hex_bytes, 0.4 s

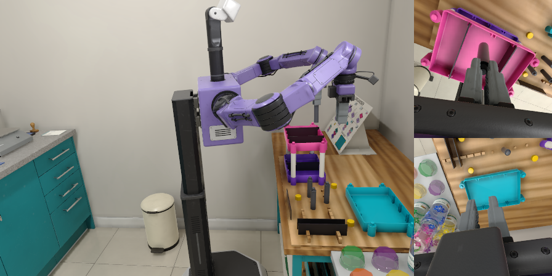R 430 334 1018, 0 100 0, 15 0 99, 18. L 481 374 1423, 1 100 0, 10 0 -100, 11. Base. Camera 1550, -3 33 94, 100 9 0

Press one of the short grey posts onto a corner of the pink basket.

800800800800800800CEE93C4268957EE80B669FFF800800800
